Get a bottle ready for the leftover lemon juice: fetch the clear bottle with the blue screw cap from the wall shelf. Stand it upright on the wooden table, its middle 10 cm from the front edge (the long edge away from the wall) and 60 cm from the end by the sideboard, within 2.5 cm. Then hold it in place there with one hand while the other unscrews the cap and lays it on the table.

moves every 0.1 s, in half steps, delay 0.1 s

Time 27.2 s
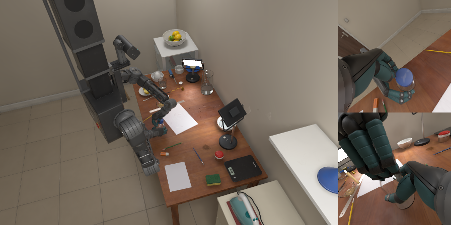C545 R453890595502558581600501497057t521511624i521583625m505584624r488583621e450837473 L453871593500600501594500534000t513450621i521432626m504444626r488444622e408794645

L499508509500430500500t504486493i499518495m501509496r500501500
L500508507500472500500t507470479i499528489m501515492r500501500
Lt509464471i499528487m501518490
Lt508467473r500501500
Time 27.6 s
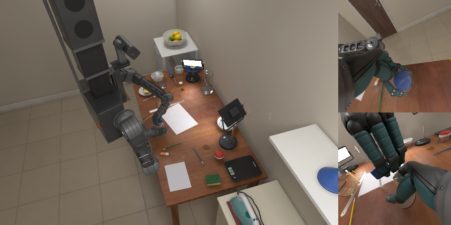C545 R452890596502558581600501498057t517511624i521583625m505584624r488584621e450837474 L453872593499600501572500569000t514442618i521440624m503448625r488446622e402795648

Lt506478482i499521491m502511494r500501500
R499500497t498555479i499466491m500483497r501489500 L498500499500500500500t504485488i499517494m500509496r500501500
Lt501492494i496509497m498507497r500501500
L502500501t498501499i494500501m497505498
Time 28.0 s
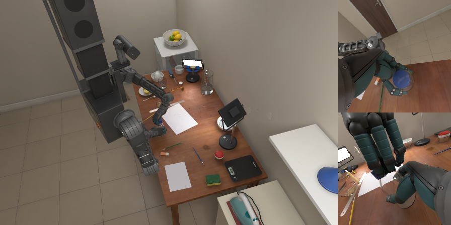C545 R452889595502559581600501497057t515511624i521583625m505584625r488585621e449837474 L453872592498600501572501570000t516437614i525446623m504452623r488447622e402795648

Lt499510505i497497502m500499501
Lt499517507i499494503m500496502
Lt500513506i499496501m500497501
L503500499t502495498i498509496m500504498
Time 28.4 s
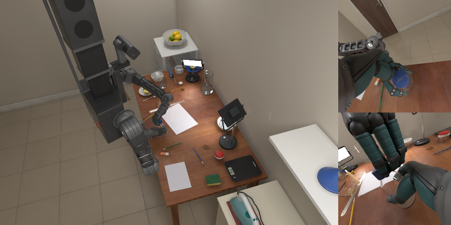C545 R452889595501559581600502497057t514511624i521583625m505584625r488585622e450837473 L453871593498600501572501570000t515439614i523442625m504451623r488447622e402795648

L501498496t505479485i497520489m501509494
L499490494t507474480i498523487m501511493
R500502500 L499480494i498521488m502510494
L501472498499510497500t507487490i500512494m501502498r499494501
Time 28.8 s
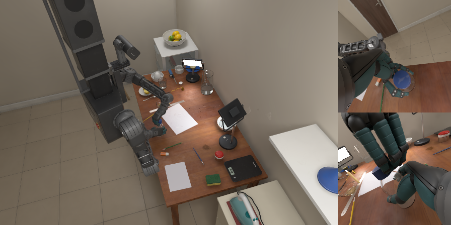C545 R452889595501558581600501497057t513511624i521582625m505584625r488585622e450837473 L452869591499600501572500570000t514436614i521447622m505453622r488447622e402795649

L502466501498524496500t501521508i500488503m499479504r499480503
Rt503555480r501489499 L499468504499544497500t500552513i500466505m499461505r500468501
L497472508500564500500t499559512i499464504m500457504r501468499
L499480509502582501500t501555507i500469501
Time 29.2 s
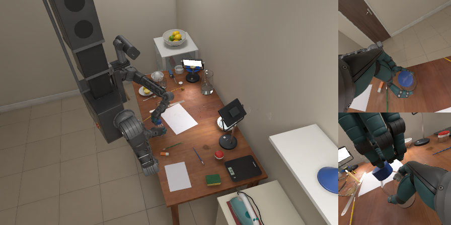C545 R452889595502558581600501497057t513511624i521582625m505584625r489585622e449837473 L452863592501600500589499545042t514475626i522418627m503419627r487416624e406791648

Rt504555480 L502488508502596501500i499487499m501487499r500489498e556470472
L503494507502606501500i499495499e566444471
L503498507502610501500e569426471
L503498507503612499500e559426472
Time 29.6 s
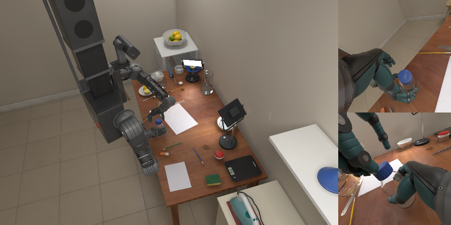C545 R452889595502558581600501497057t513511624i521582625m505584625r489585622e449837473 L453861594501600500593499463080t515501625i521406626m504406626r487406622e419780642

Rt505555480 L501500503502612501500
L500500500502612501500
L500500500502610501500
L500500500502610501500
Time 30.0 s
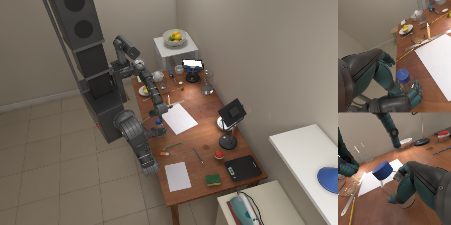C545 R452889595502558581600501497057t514511624i521582625m505584625r489585622e449837473 L453861594501600500545500411080t515501625i521406626m504406626r487406622e426770638

L500500500502612501500e500460507
L500500500500606500500e489466517
Rt505555479r500489499 L500500500500598500500
L500500500501584498500
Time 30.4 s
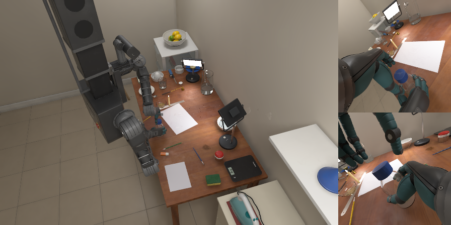C545 R452889595502558581600501497057t514511624i521582625m505584625r488585622e450837473 L453861594501600500469500405080t515501625i521406626m504406626r487406622e425761641

L500498500503568499500
L500500500502540501500
L500500500500516500500
hold
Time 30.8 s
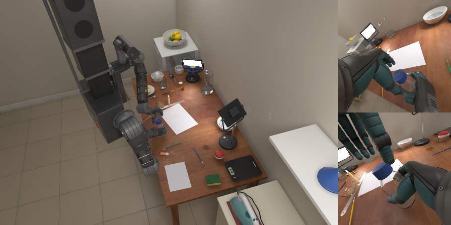C545 R452889595502558581600501497057t515511624i521582625m505584625r488585622e449837473 L453861594501600500439501421080t515501625i521406626m504406626r487406622e424755642

hold
R499500504 L502500501
R500498507t504549484i499470493m500485497r500493500
R498498503t503541489i499475495m499488498r500494500
R498500496t502533493i500480497m499490499
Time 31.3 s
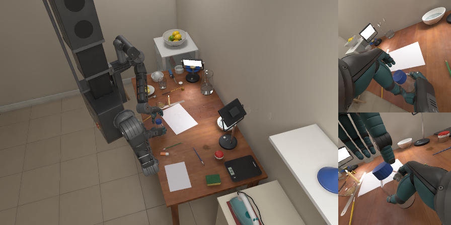C545 R452889595502558581600501497057t514511624i520582625m504584625r488585622e449837474 L453861594501600500440501420080t515501625i521406626m504406626r487406622e424755642

R498502489t501525497i500485499m500493500
R499504487t501518498i500489499m500495500r501495499
R498506489t500516499i500490499m500496500
R497506491t499514499i500492499
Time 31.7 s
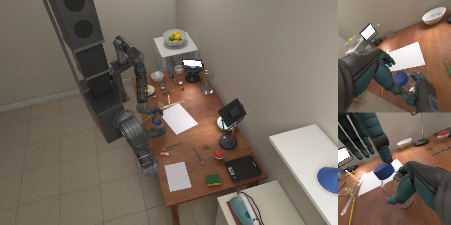C545 R451890593502558581600501497059t516509624i521582625m504584625r488584621e449837472 L453861594501600500440501420080t515501625i521406626m504406626r487406622e424755642

Ri500493500m500498500r500497500
Rt499513500i500495500
Rt498512500
hold
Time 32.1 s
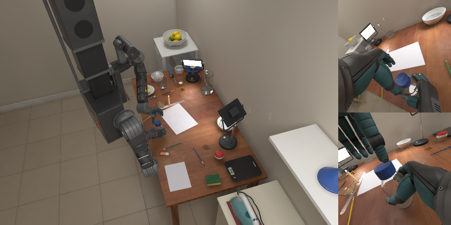C545 R451890593502558581600501497059t516508624i521582625m504584625r488584621e449837471 L453861594501600500440501420080t515501625i521406626m504406626r487406622e424755642

Rt499516499i499492500m500497500
Rt500534493i499482497m500491498r500494500
Rt503552483i499471494m500485497r500491499
R500500500t504557479i500468492m500484496r501490499
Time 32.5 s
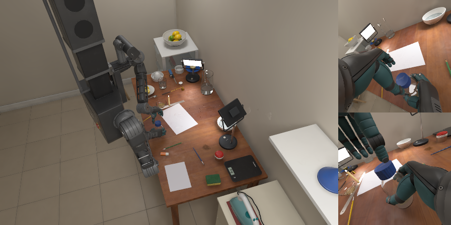C545 R451890593502558581600501497057t516510624i520581625m504583625r488584622e449837471 L453861594501600500440501420080t515501625i521406626m504406626r487406622e424755642

R501498503501500498500t504557478i500466491m500482496r501489499
R501498506507500497500
R502500508509498497500
R505502508509498497500
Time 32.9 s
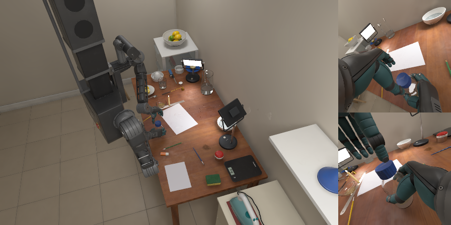C545 R451890593503556583600499497056t516511625i521581625m504583625r488584622e449837472 L453861594501600500440501420080t515501625i521406626m504406626r487406622e424755642

R505502508509500497500
R503504507507500497500
R502506504504500498500
R502510501
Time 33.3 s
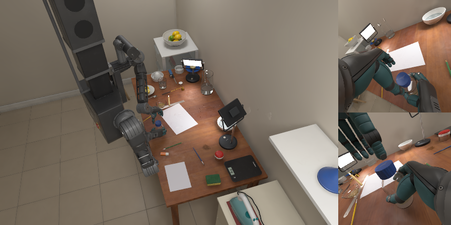C545 R452890595503551586600497498056t516511625i521581625m504583625r488584622e449837473 L453861594501600500440501420080t515501625i521406626m504406626r487406622e424755642

R502512501
R501512498
R501512498t501556477
hold
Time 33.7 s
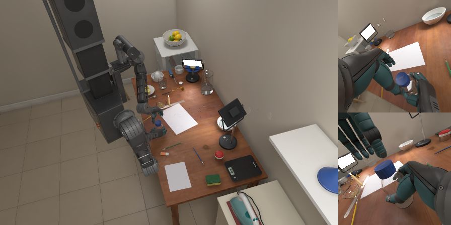C545 R452891595504550586600496498056t517511624i521581625m504583625r488584621e449837473 L453861594501600500440501420080t515501625i521406626m504406626r487406622e424755642

hold
L499518497499500502500t500496500i500504500m500505500r500505500
L501536496e496546502
L501544496t500496500i500504500m500505500r500505500e489560510
L499540497t500496500i500504500m500505500r500505500e493548503
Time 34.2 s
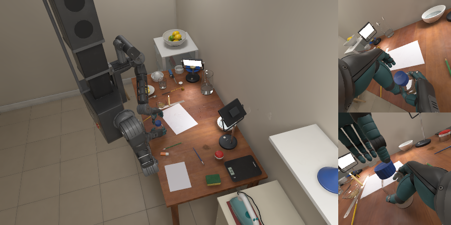C545 R452891595504550586600496498056t517511624i521581625m504583625r488584621e449837474 L453866594500600500440500420073t515497625i521409626m504411626r487410622e423763642

L500532500i500504500m500505500r500505500e498530499
L500524500t500496500i500504500m500504500r500504500e501516498
L500514500t500496500i500504500
hold
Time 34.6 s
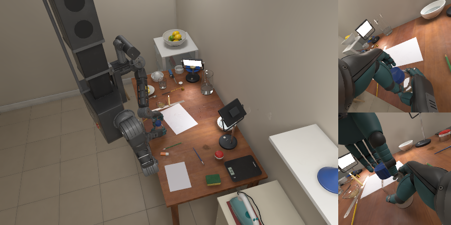C545 R452891595504550586600496498056t517511624i522581625m504583625r488584621e449837473 L453873593500600500440500420062t515493625i521415626m504416626r487415622e424767642

Lm500502500
Lt500487499i500507500m500506499r500506500
Lt500496500i500505500m500505500r500505500
Lt500496500i500505500m500505500r500505500
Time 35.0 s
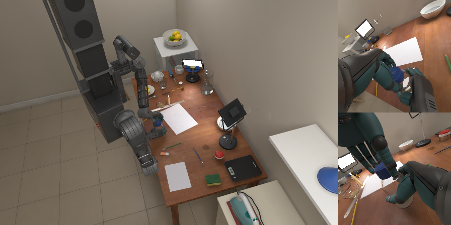C545 R452891595504550586600496498056t517511624i522581625m504583625r488584621e449837473 L453873593500600500440500420051t515485624i521419626m504420625r487419622e424768641

Rt500556478m501482496 Lt500497500i500505500m500505500r500505500
Li500505500m500505500r500505500
Lt500496500i500505500m500505500r500505500
Lt500501500i500506500m500505500r500505500
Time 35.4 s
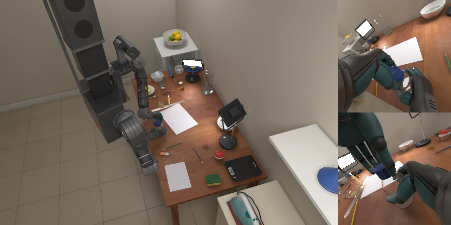C545 R452891595504550586600496498056t516511624i522581625m505583625r488584621e449837473 L453873593500600500440500420043t515483625i521425626m504426625r487425622e424768641

Lt501486498i500508499m500504499r500506500
Lt503464489i500519495m500509497r500504500
Lt506447476i499529489m500514494
Lt506447474i499531488m500516494
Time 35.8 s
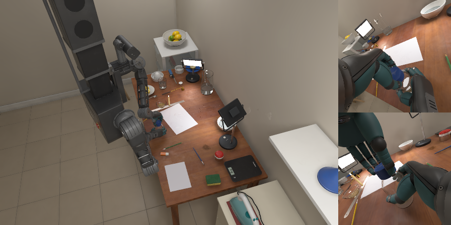C545 R452891595504550586600496498056t516511624i522581625m505583625r488584621e449837474 L453873593500600500440500420038t515480624i520426626m504427625r487431622e424768641

Lt506447473i499534487m501519493r500503500
Lt507448474i500535487
hold
hold
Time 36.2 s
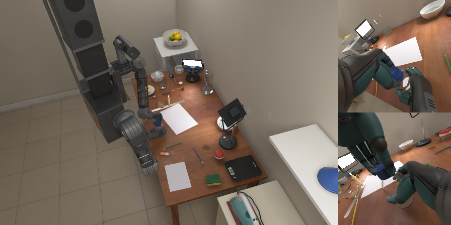C545 R452891595503550586600497498056t516511624i522581625m506583625r489584621e449837473 L453873593500600500439500421038t514480624i516426625m503427625r487434622e424768641

L498500503500488500500
L498500503500476500500
L499500502499468502500
L498500503501466503500
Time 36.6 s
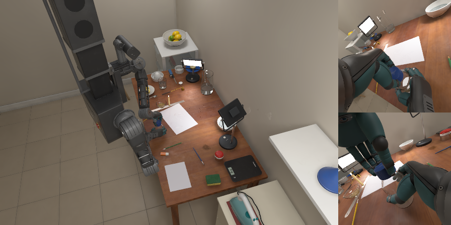C545 R452890596503550586600497499056t515511624i522581625m506583625r489584621e449837474 L453873593500600499450499413038t510480624i517427625m504426625r487434622e424770641

L496500502502462501500
L494500501500458500500
L496500499500452500500t517447473m500521492r501509497
Rt504557478m499482496r500489499 L494500501499448502500
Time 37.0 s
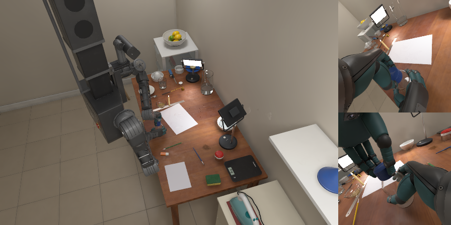C545 R451890596502550587600497500056t512510624i522580625m506583625r489585622e449837473 L453873594501600500479500402037t500479623i519429625m505426625r487433622e424775640

L494500498499464502500t524447473i502531488
Lt527446473m500521493
Rt506557478 L495498497499492502500
Lt522447471r499496501
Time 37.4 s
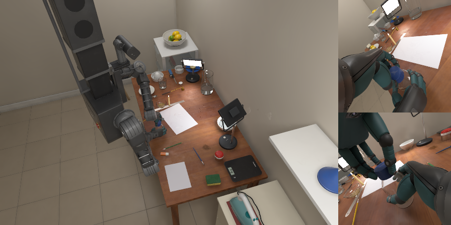C545 R452891596502550587600497499056t515510624i522580625m505583625r489584621e449837473 L452873594500600500490500400033t507478623i534432625m504428625r488442619e423777639

R501512496498504499500 L504498501500494500500t521448471i486530487r499492502
L504498501500482500500
L504498501500466500500t522448471i485532486r500503499
L506498502500452500500i484533485r501506498
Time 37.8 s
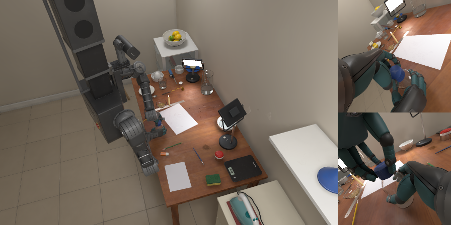C545 R452890596503550587600497499056t515510624i522580625m505583625r489584621e449837474 L452873594500600500501500400032t506476623i534432625m504428625r487435621e423779638

R500512493 L504498501498444499500
L499498502498436499500i489534485m502523491r500502500
L498498503500434500500
Rt505557478m499482496 L499498502499454502500m502522492r500498501
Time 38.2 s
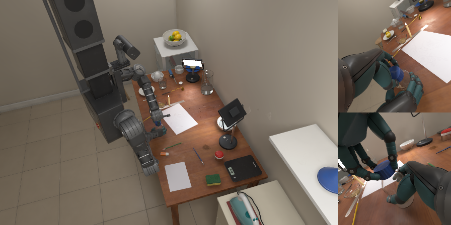C545 R452891596503550587600497499056t517510624i522580625m505583625r489584621e449837474 L453873593500600500546500411035t522478624i527426626m502431625r488440620e422785637

Lt512448472m503516494r500495502
Lt505449473i494540483
Lt501450474r500499500
L503502502501498498500t498453477i495537486m504512495
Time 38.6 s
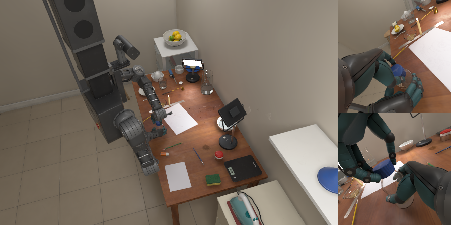C545 R452891596504550586600496498056t518510624i522580625m505583625r489583621e449837474 L452872593499600499549500413033t530476623i523424626m501433625r488436621e421786637

L503502502501484498500t495460483i496533489m504509496e501500498
L502500501501466498500t494464487i492531490m503508497r500501500e506492499
L499500502501444498500t498466488i489529490m502508497
L497502501500426500500t499469490i495526493e495500504
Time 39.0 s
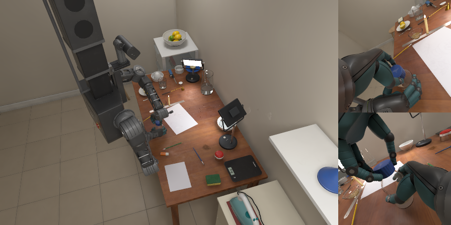C545 R452891596504550586600496498056t517510624i522580625m505583625r489583621e449838474 L452873593500600500573500432036t523479624i522425626m502431625r488437621e422786637

L496500502500410500500t498471491i497524494m504508497r500498500e492498509
L498500503500398500500t497471491i497522494m504507497
Rt501557478 L498500503500392500500t497472491
L496500502500392500500t498472492m503507498r500502500
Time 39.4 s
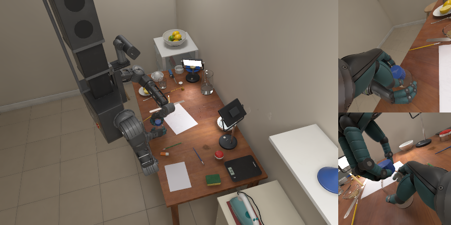C545 R452891596504550586600496498056t517510624i522580625m505583625r489583621e448837474 L453872593500600499599500489038t519480625i521425626m503430625r488435621e417788640

L496500502500392500500
L496500502499392502500
L497500501499392502500t503472492i498520495r500498500e422522543
L496500499500392500500i498519495
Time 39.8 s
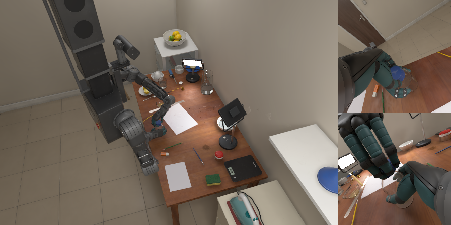C545 R452891596504550587600496498056t516510624i522580625m505583625r489583621e448837474 L453872593500600500578500562038t516481624i521426625m503430625r488437621e404793648

L496500499500390500500
L496500499500390500500r500502500
L496500499500392500500
L496500499498394499500
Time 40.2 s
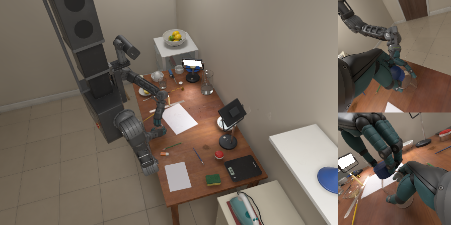C545 R452891596504550587600496498056t516510624i522580625m505583625r489584621e448837474 L453872593500600501511499599038t516481624i521426625m503429625r488437621e386794656

L496502499498398499500t503473493m503508497r500498500
L497502498500406500500e425500513
L497500498498432499500
L497500498498468499500r500502500e468510498
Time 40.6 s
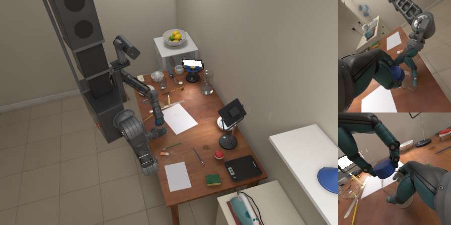C545 R452891596504550587600496498056t516510624i522580625m505583625r489584621e449837474 L453872594499600500449500586038t516480624i522426625m503429625r488435621e371794659

hold
L498500496501500498500
Lr500498500
hold
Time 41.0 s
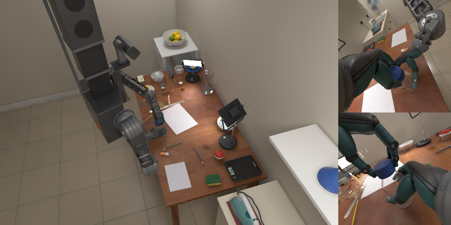C545 R452891596504550587600496498056t516510624i522580625m505583625r489584621e449837474 L453872594500600500445500584038t516480624i522426625m503429625r488436621e369795659

Lt503475494i498518496m502508498
Lt501488498i498509499m501504499r500501500
Lt500501500i499500500m500499500
Lt500502500i500498500m500498500r500499500
Lt500504500i500496500m500496500r500496500
Lt500510500i500490500m501490500r500486501
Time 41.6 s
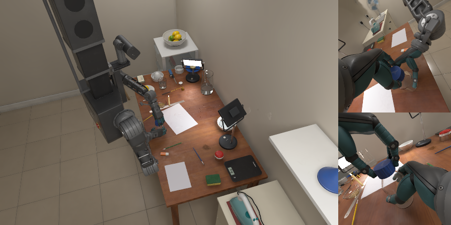C545 R452891596504550587600496498056t516510624i522580625m505583625r489584621e449837474 L453872593500600500446500584043t515483624i522423626m503426626r488435621e369795659

Lt500508500m501490500r500485501
Lt500504500i499498500m501494500r500487500
Li499501500r500493500
L501502498500522500500t500502500i499500500m500498500r500494500
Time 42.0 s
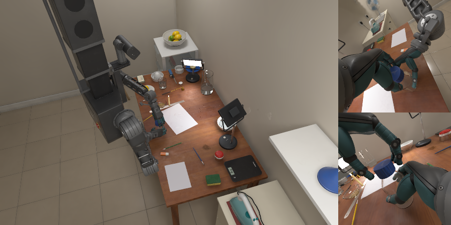C545 R452891596504550587600496497056t516510624i522580625m505583625r489584621e449837474 L452872593500600500446500584059t515490625i521416626m504417626r488419622e369795659

L499502497500556500500t500502500r500496500
L501500498500582500500
L499498497500598500500
L499498497500606500500
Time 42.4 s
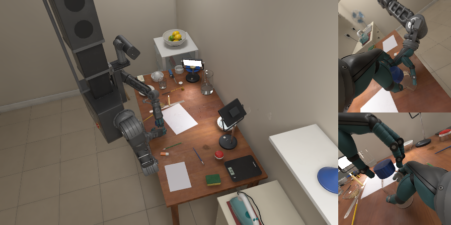C545 R452891595504550587600496497056t516510624i522580625m505583625r489584621e449837474 L452872593500600500486500599062t515492625i521415626m504415626r487414622e380795657

L501498498499610502500
L500500500499610502500
L500500500500610500500
L498500499503610499500
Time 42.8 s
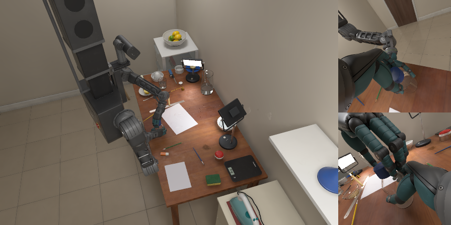C545 R452891595504550587600496497056t516510624i522580625m505583625r489584621e449837474 L452872593500600499561501579062t515492625i521415626m504415626r488414622e399795650

L501500498503610499500
L501502498503610499500
L500502500502610501500
L500500500502610501500
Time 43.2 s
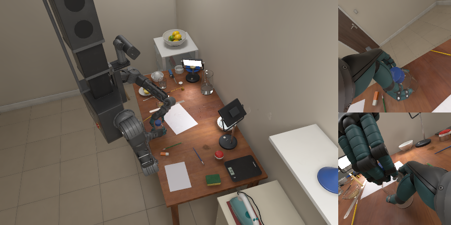C545 R452891595504550587600496497056t516510624i522580625m505583625r489584621e449837474 L452872593500600499600500501062t515492625i521415626m504415626r488414622e414792641

L501500498501610498500e555450474
L500500500501610498500
L502500501500610500500
L498500499502608501500
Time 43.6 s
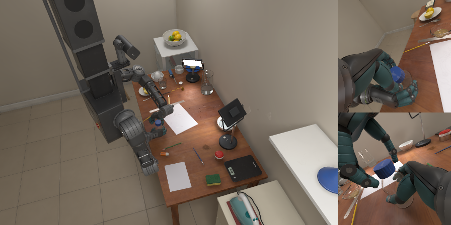C545 R452891595504550587600496497056t516510624i522580625m505583625r489584621e449837474 L452872594500600499570500428062t515492625i521415626m504415626r488414622e423783637

L501500498500608500500e516464498
L501500498500608500500i500498500r500503500e505468508
L500500500500608500500t500492500i500502500m500502500e492472519
L498500499500598500500t500497500m500503500
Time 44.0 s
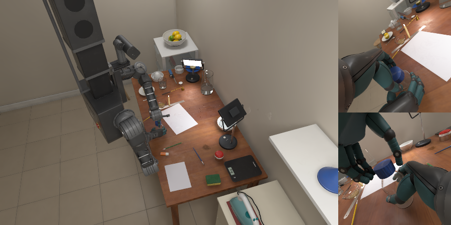C545 R452891595504550587600496497056t516510624i522580625m505583625r489584621e449837474 L453872594500600500507500400062t515492625i521414626m504415626r488416622e425776638

L499500497500560500500t500491499i500504499m500503499
L501500498500522500500t500501500i500499500m500501500
Li501500500
L498500499t500497500i500505500m500505500r500505500
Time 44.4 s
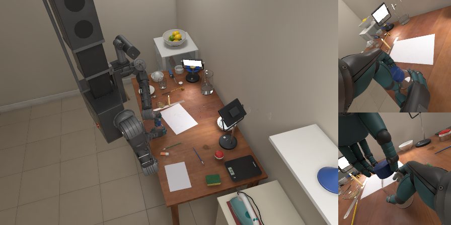C545 R452891595504550587600496497056t516510624i522580625m505583625r489584621e449837474 L453872594500600500470499405054t515486624i521417626m504418625r488417622e425772639

Lt500496500i500504500m500505500
Lt500496500i500505500m500505500r500505500
Lt500496500i500505500m500505500r500505500
Lt500496500i500506500m500505500r500505500
